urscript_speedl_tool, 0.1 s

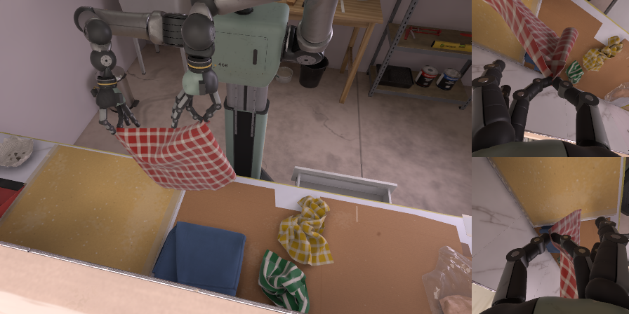R -420 760 704, -1 89 -46, 50 41 76, 0, tips 0 -8 146, 23 77 145, 0 7 148, -23 84 143. L -92 590 593, -4 98 -19, 98 7 16, 0, tips 0 11 143, 23 -78 145, 0 -2 146, -23 -78 145. Base. Camera 1979, 0 79 61, 100 -1 0

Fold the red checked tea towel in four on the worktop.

speedl(in_tool([0.067, -0.014, -0.033, 0.01, 0.08, -0.28]), a=5) # right
rq_move(255) # right
set_thumb([0.000, 0.000, 0.000]) # right
set_index([0.000, 0.000, 0.000]) # right
set_middle([0.000, 0.000, 0.000]) # right
set_ring([0.000, 0.000, 0.000]) # right
speedl(in_tool([0.070, 0.006, 0.071, 0.07, 0.05, 0.24]), a=5) # left
rq_move(255) # left
set_thumb([0.000, 0.000, 0.000]) # left
set_index([0.000, 0.000, 0.000]) # left
set_middle([0.000, 0.000, 0.000]) # left
set_ring([0.000, 0.000, 0.000]) # left
set_base([0.000, 0.000, 0.00])
